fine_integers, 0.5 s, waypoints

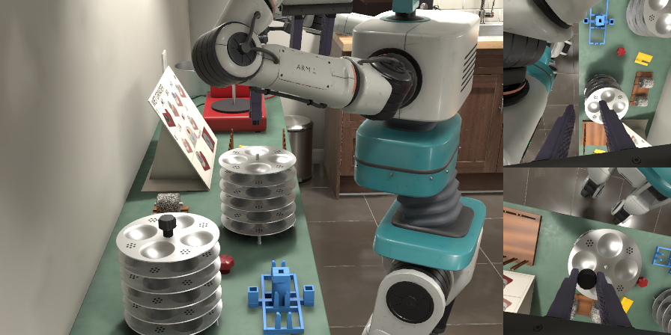R 395 39 1076, -4 5 -100, -51 86 6, 30. L 205 191 1232, 16 -20 -97, 80 61 0, 42. Base. Camera -219 1264 1495, 42 -82 -38, -89 -45 -2
39529,3932,107619,8190,-30086,-844,3030,20512,19117,123236,12899,26029,-1653,4186,0,0,0

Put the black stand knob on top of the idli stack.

37088,8492,104344,13769,-28252,-68,80,20519,19071,123217,12899,26021,-1659,4186,0,-2,0
